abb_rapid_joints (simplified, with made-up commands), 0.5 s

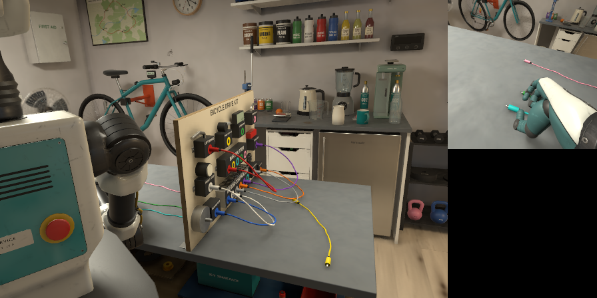R joints 26 3 83 -18 -67 70, 620 -299 31, 41 24 -88, 50 -86 0, 11, tips 18 28 106, 18 66 107, 7 43 74, -10 40 66, -21 39 60. Torso joints 359. Base. Camera -598 1 560, 78 -55 -29, -59 -81 -5
MoveAbsJ [26.5,3.1,83.0,-17.5,-67.0,70.3], v10, fine, tool0;
g_MoveTo 11.4;
Set_thumb [17.6,28.3,105.9];
Set_index [17.5,66.0,107.4];
Set_middle [6.6,43.4,74.0];
Set_ring [-9.6,39.9,66.1];
Set_little [-21.1,38.9,59.7];
Set_torso [359.1];
Set_base [0.0,0.0,0.0];

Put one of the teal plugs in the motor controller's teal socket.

MoveAbsJ [26.5,2.2,76.1,-19.8,-60.4,73.1], v80, fine, tool0;
Set_thumb [17.7,28.2,105.9];
Set_index [17.5,66.0,107.3];
Set_middle [6.6,43.4,74.1];
Set_ring [-9.7,39.8,66.1];
Set_little [-20.9,38.8,59.7];
Set_base [0.2,0.1,0.0];
